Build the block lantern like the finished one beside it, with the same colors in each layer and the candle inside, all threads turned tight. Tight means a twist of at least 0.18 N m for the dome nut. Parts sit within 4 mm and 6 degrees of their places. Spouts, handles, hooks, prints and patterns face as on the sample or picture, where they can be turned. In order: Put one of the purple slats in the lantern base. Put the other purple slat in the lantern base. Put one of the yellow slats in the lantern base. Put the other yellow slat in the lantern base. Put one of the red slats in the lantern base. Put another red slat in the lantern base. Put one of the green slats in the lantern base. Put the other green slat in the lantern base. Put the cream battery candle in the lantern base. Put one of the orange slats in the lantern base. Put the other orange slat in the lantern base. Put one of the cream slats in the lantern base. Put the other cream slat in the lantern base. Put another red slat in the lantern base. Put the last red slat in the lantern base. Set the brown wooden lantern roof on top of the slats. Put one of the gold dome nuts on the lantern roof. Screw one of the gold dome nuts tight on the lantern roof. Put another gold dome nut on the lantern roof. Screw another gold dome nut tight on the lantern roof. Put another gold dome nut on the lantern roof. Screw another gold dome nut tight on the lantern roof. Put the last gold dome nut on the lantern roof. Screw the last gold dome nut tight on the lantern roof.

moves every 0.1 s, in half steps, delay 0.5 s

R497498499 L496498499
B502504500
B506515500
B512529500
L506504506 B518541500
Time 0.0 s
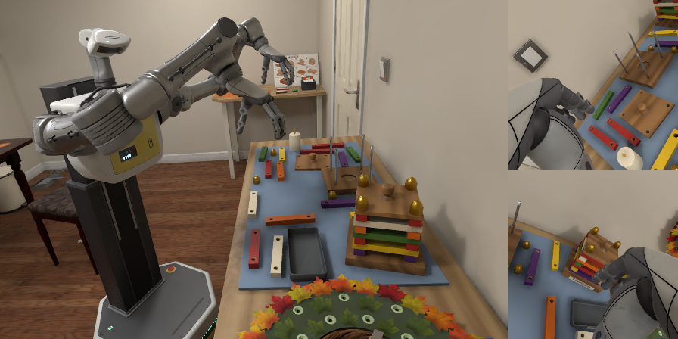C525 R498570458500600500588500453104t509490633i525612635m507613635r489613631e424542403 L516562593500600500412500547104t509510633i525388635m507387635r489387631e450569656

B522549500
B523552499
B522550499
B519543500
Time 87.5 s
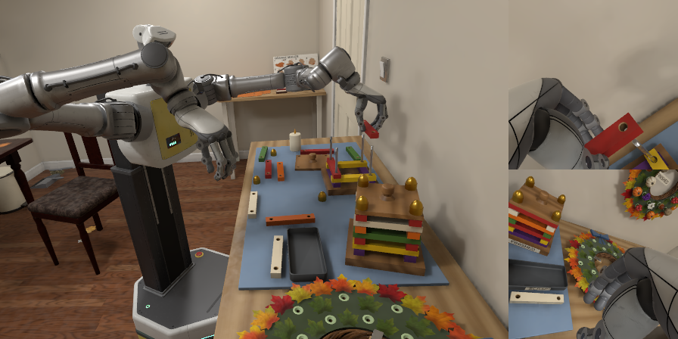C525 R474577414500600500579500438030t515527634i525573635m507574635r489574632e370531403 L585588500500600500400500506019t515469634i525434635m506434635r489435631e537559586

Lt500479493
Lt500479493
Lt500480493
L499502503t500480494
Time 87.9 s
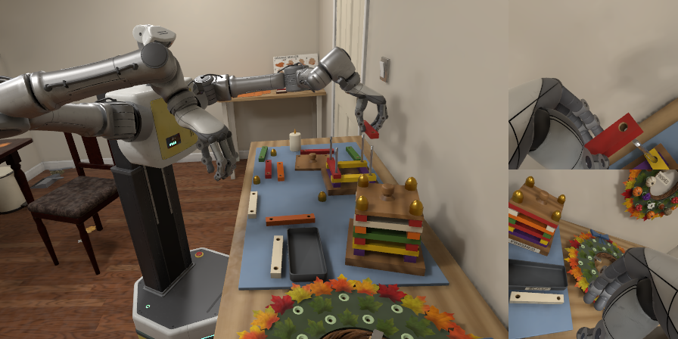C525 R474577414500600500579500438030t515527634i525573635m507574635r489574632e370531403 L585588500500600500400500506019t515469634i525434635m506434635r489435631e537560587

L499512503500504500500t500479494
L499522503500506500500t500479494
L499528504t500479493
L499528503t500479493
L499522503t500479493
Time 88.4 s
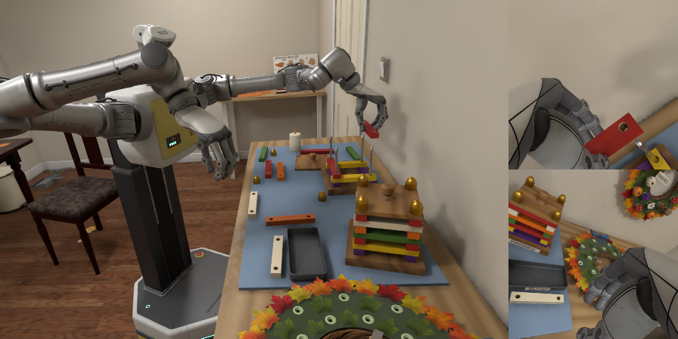C525 R474577414500600500579500438030t515527634i525573635m507574635r489574632e370531403 L586589500500600500400500506019t515469634i525434635m507434635r489435631e537560587

L499516503t499480494r500504498
L499516503t499480494
L499522503t499480493
L499538503t499479493r500503499e500518500
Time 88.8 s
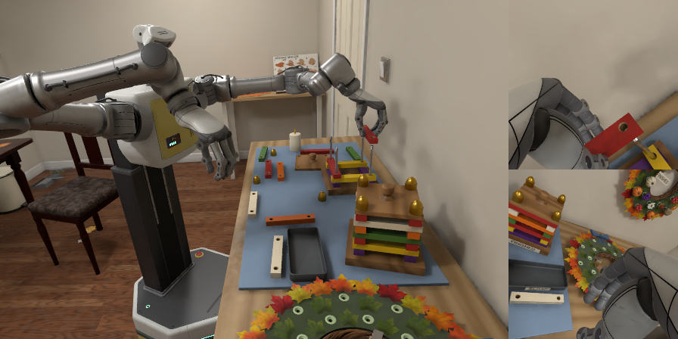C525 R474577414500600500579500438030t515527634i525573635m507574635r489574632e370531403 L586594500500600500400500509019t515469634i525434635m507434635r489435631e537563588

L499554503t499479493e499528503
L499570504t499480494e499536503
L499576503t499480494
L499566503t499480494
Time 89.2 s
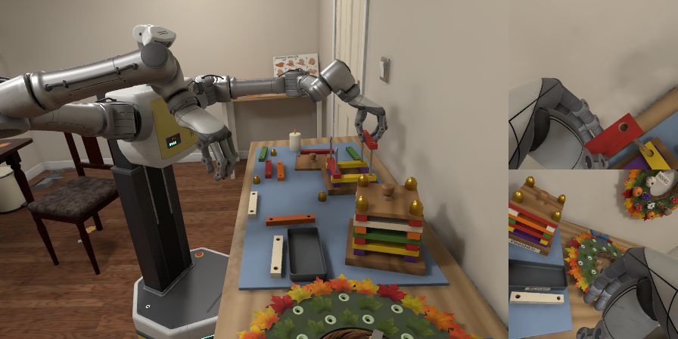C525 R474577414500600500579500438030t515527634i525573635m507574635r489574632e370531403 L586599500500600500400500509019t515469634i525434635m507434635r489435631e537566589

L499548503t499480494
L497530503t499479494
L497518503t499485496i499508498m499503499r500502499
L499508503t500496499i500502499m500501499r500501500
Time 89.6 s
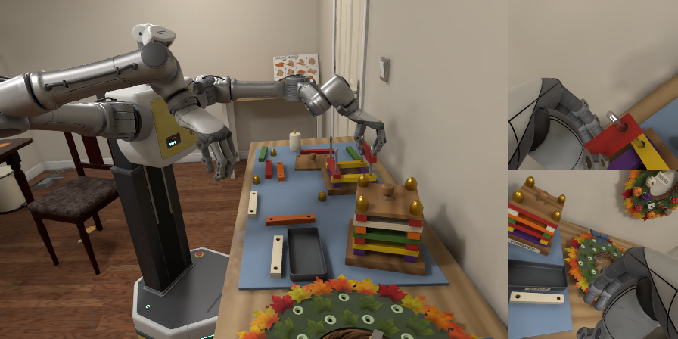C525 R474577414500600500579500438030t515527634i525573635m507574635r489574632e370531403 L586611500500600500400500509019t515469634i525434635m507434635r488434631e537570589

Lt500501500i500499500m500499500r500499500
hold
Li500499500m500499500r500499500
Lt500501500i500499500m500499500r500499500
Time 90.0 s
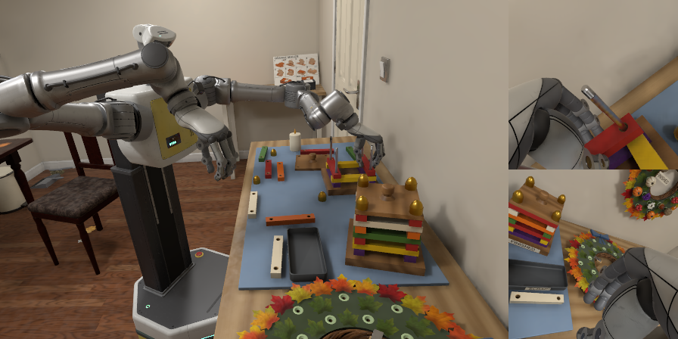C525 R474577414500600500579500438030t515527634i525573635m507574635r489574632e370531403 L586621500500600500400500509020t515469634i525433636m507434635r488434631e536577590

Lt500503500i500497500m500497500r500496500
Lt499504500i500496500m500496500r500496500
Lt500502500i500496500m500495500r500495500
Lt500499500r500496500
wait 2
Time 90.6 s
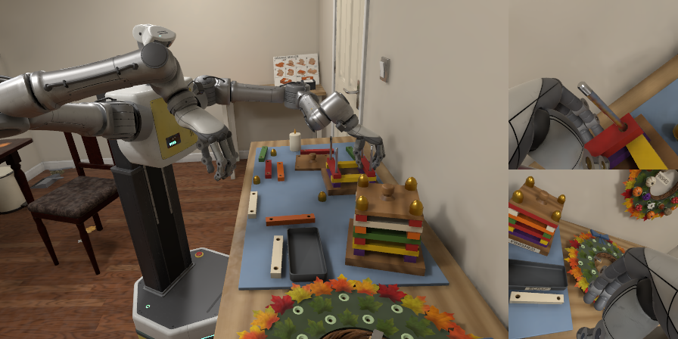C525 R474577414500600500579500438030t515527634i525573635m507574635r489574632e370531403 L586622500500600500400500509024t515471634i525431636m507432635r488432631e536578590

Lm499500500
hold
hold
L498496501
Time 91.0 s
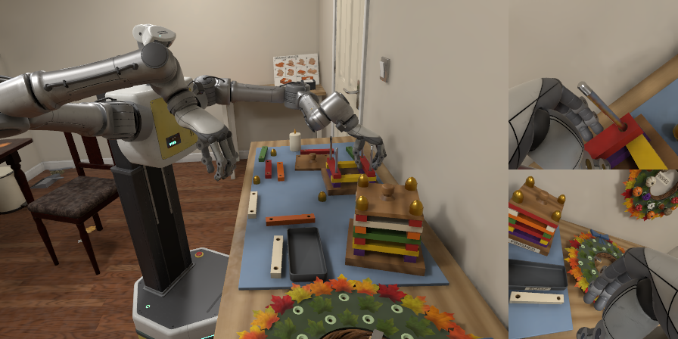C525 R474577414500600500579500438030t515527634i525573635m507574635r489574632e370531403 L586622500500600500400500509031t515474634i525427636m507427635r488427631e536578590

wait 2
L499496503
L499484503
L499468503t500501500i500498500m500499500r500499500
L499446503r500498500
L499428503e502458495
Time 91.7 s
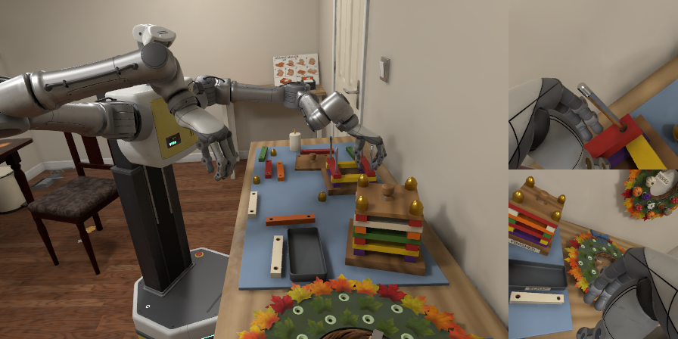C525 R474577414500600500579500438030t515527634i525573635m507574635r489574632e370531403 L586621500500600500400500509030t515473634i525427636m506426635r488426631e536578590

L499410503
L499402509
L502412535
L505436566500498500500
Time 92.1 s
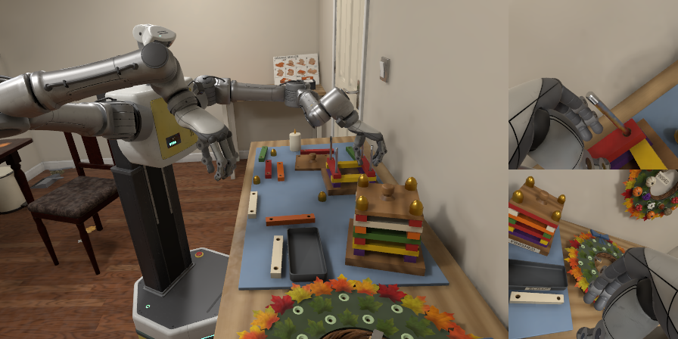C525 R474577414500600500579500438030t515527634i525573635m507574635r489574632e370531403 L586615500500600500400500509032t515473634i525425636m506425635r488425631e537575590

L507464591500496500500
L510488605501494502500e496494582
L510504605501494502500e492500588
L510516603e487506588
